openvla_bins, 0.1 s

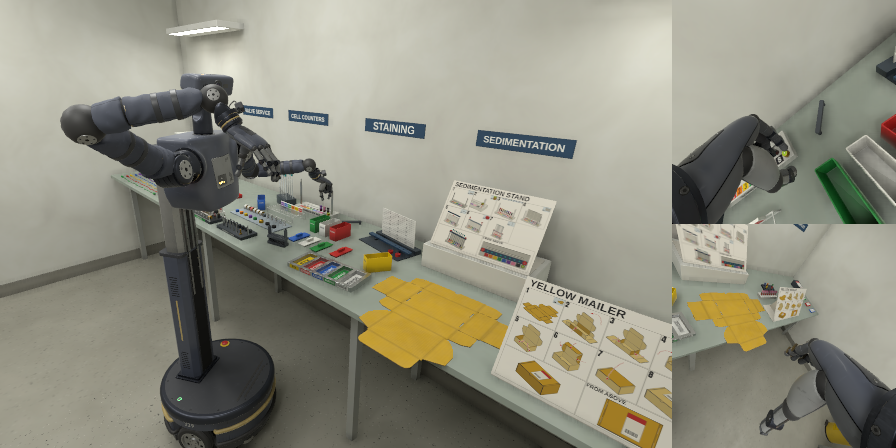R -217 -137 1025, -2 93 36, 97 11 -22, 96, tips 15 -12 123, 21 106 124, 4 106 125, -13 107 122, -28 104 102. L -57 -148 2086, -2 93 36, -75 23 -62, 14, tips 14 -26 124, 15 -68 126, 6 -44 74, -10 -40 66, -21 -39 59. Base. Camera 777, 2 -93 -36

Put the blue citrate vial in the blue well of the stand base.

128 128 128 128 128 128 255 128 128 128 128 128 128 128 128 128 128 128 128 128 128 128 128 128 128 128 128 128 39 128 128 128 128 128 128 128 128 128 128 128 128 128 128 128 128 128 128
